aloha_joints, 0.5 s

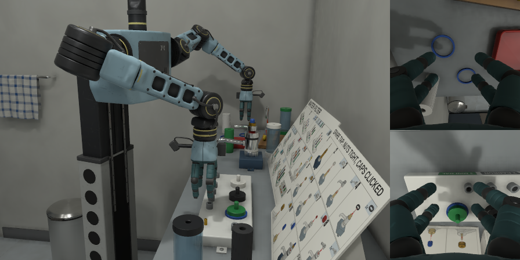R joints 101 61 -123 118 83 -66 -48, 400 -248 102, 0 0 -100, -26 97 0, 50, tips 18 -33 131, 19 33 131, -19 33 131, -19 -33 131. L joints 28 109 -70 84 -64 55 -107, 258 649 109, 0 -1 -100, 22 -97 1, 53, tips 19 35 131, 19 -34 131, -19 -34 131, -19 34 131. Torso joints 786. Base. Camera 709 -1014 464, -39 89 -24, 92 40 0
[0.497, 1.905, -1.213, 1.472, -1.121, 0.959, -1.863, 0.48, 0.019, 0.035, 0.131, 0.019, -0.034, 0.131, -0.019, -0.034, 0.131, -0.019, 0.034, 0.131, 1.757, 1.071, -2.155, 2.062, 1.442, -1.156, -0.840, 0.45, 0.018, -0.033, 0.131, 0.019, 0.033, 0.131, -0.019, 0.033, 0.131, -0.019, -0.033, 0.131, 0.786, 0.000, 0.000, 0.000]

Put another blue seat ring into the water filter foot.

[0.478, 1.804, -1.283, 1.332, -1.082, 0.891, -1.921, 0.49, 0.019, 0.035, 0.131, 0.019, -0.035, 0.131, -0.019, -0.035, 0.131, -0.019, 0.035, 0.131, 1.757, 1.072, -2.155, 2.061, 1.447, -1.160, -0.844, 0.46, 0.018, -0.033, 0.131, 0.019, 0.034, 0.131, -0.019, 0.033, 0.131, -0.019, -0.033, 0.131, 0.786, 0.000, 0.000, 0.000]
